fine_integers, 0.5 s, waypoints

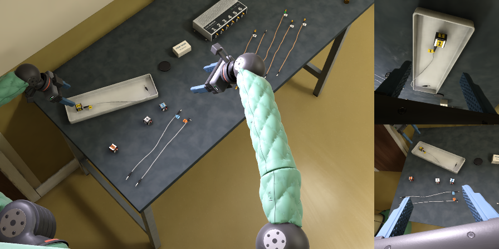R 740 375 421, -35 61 -70, 87 50 0, 80. L 381 774 118, 49 -11 -86, 22 98 0, 78. Camera 278 -306 1581, 25 42 -87, 85 -53 -2
73966,37479,42101,-12084,-20866,-5012,8012,38084,77398,11770,2852,26020,-778,7827

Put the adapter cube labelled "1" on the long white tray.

73933,37529,42149,-12146,-20804,-5106,8012,37638,77442,16570,3002,25990,-833,7813
